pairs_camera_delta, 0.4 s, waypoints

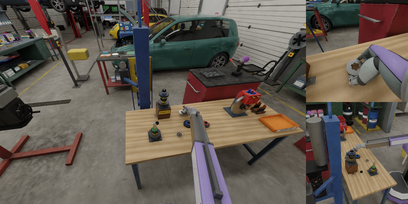R 305 107 1203, -49 44 75, 53 -53 66, 32, tips 15 12 122, 15 82 123, 6 36 87, -9 32 78, -18 32 70. Camera 861, 0 -78 -63

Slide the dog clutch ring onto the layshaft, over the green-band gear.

position x=-1 y=-6 z=-6 grip=-17 thumb thumb_x=+1 thumb_y=+19 thumb_z=-4 index index_x=+2 index_y=-23 index_z=-2 middle middle_x=+0 middle_y=-3 middle_z=-6 ring ring_x=+0 ring_y=-1 ring_z=-5 little little_x=+1 little_y=-1 little_z=-5
